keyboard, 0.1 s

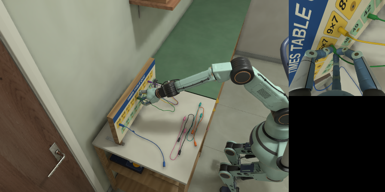R -74 1014 908, -67 66 34, 59 75 -29, 8, tips 0 -19 147, 8 2 144, -8 2 144. Base. Camera 1198, -4 73 68, 100 6 0

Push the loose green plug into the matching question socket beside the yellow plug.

> a4 w2 x2
